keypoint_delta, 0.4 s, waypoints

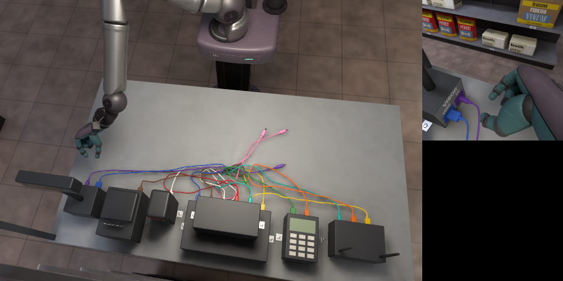R -491 1024 407, -6 83 -55, -99 -1 10, 13, tips 15 27 124, 15 67 125, 7 43 72, -10 40 66, -21 40 59. Base. Camera 1950, -6 91 40, 100 7 0

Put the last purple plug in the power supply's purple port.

R621468516558494510570494484t500500500i500500501m499501502r500500500l500499501 B500500500
